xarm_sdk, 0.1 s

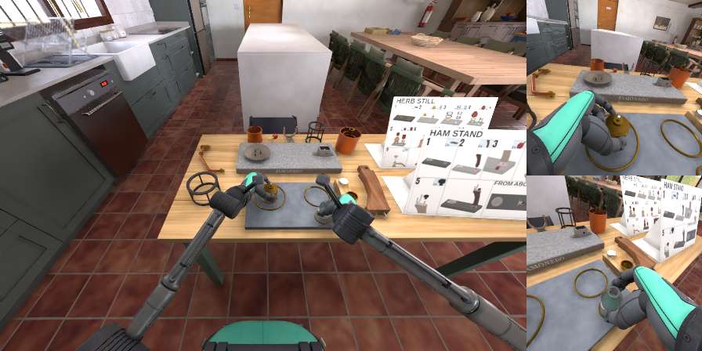R 462 -204 813, 38 26 -89, 56 -83 0, 34, tips 15 20 124, 23 69 126, 6 70 126, -10 43 56, -22 42 51. L 551 -24 811, 25 -68 -69, -97 -24 -11, 30, tips 14 -15 124, 14 -76 125, 6 -45 63, -10 -43 56, -22 -42 51. Base. Head 0 38. Camera 143 0 1292, 70 0 -71, 0 -100 0
right.set_servo_cartesian([461.9, -203.9, 813.2, 179.9, -27.3, 34.2])
right.set_gripper_position(303)
right.move_thumb(15.1, 20.3, 124.4)
right.move_index(23.4, 69.3, 125.7)
right.move_middle(6.2, 69.8, 125.5)
right.move_ring(-10.4, 43.4, 55.6)
right.move_little(-22.0, 41.6, 50.7)
left.set_servo_cartesian([551.1, -23.7, 811.2, -171.2, -45.6, -82.4])
left.set_gripper_position(265)
left.move_thumb(14.4, -15.2, 124.3)
left.move_index(14.5, -75.5, 125.1)
left.move_middle(6.3, -44.6, 62.6)
left.move_ring(-10.3, -43.2, 55.9)
left.move_little(-22.1, -42.0, 50.8)
base.move(0.0, 0.0, 0.0)
head.move(-0.1, 38.0)

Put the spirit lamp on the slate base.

right.set_servo_cartesian([461.8, -204.0, 813.5, 179.9, -27.3, 34.2])
right.set_gripper_position(173)
right.move_thumb(16.3, 39.0, 120.6)
right.move_index(23.0, 60.0, 123.5)
right.move_middle(6.1, 61.6, 123.1)
right.move_ring(-10.6, 43.7, 55.3)
right.move_little(-21.3, 40.8, 51.3)
left.set_servo_cartesian([550.2, -22.3, 809.9, -171.3, -45.9, -82.3])
left.set_gripper_position(130)
left.move_thumb(16.7, -36.3, 120.2)
left.move_index(17.1, -55.2, 120.3)
left.move_middle(6.3, -44.2, 62.8)
left.move_ring(-10.6, -42.7, 55.4)
left.move_little(-21.6, -41.5, 51.1)
base.move(0.2, 0.1, 0.0)
